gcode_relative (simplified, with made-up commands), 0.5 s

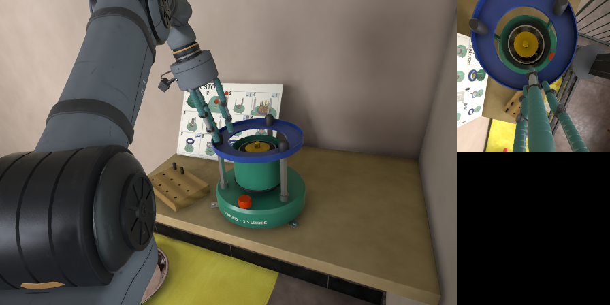R 685 205 239, 13 -21 -97, -51 -86 12, 39. Base. Camera 117 -145 523, 77 45 -46, 45 -89 -11

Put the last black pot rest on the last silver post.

G91 G1 X-36.4 Y3.7 Z35.5 A-0.2 B0.3 C0.0 S39.1
